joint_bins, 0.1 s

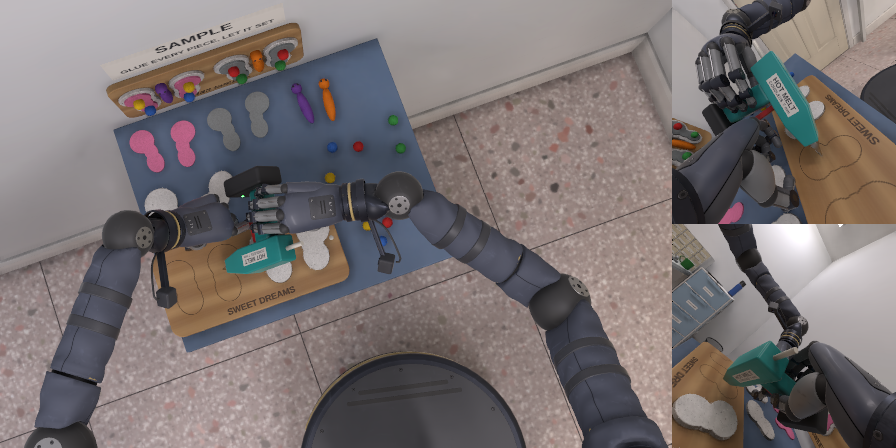R joints 50 2 -53 76 98 -43 -66, 517 228 899, 13 71 -70, -13 71 69, 22, tips 15 26 124, 20 64 125, 4 63 125, -13 62 121, -29 61 109. L joints 76 67 -85 90 118 -62 -64, 513 311 825, 0 -1 -100, -22 97 -1, 28, tips 15 -16 110, 16 -75 109, 6 -44 73, -10 -40 65, -22 -39 58. Torso joints 598. Base. Camera 318 136 2164, 14 -2 -99, -13 -99 0

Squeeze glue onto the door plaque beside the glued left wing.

128 128 128 128 128 128 128 18 128 128 128 128 128 128 128 128 128 128 128 128 128 128 128 128 128 128 129 128 128 129 69 128 128 128 128 128 128 128 128 128 128 128 128 128 128 128 128 128 128 128
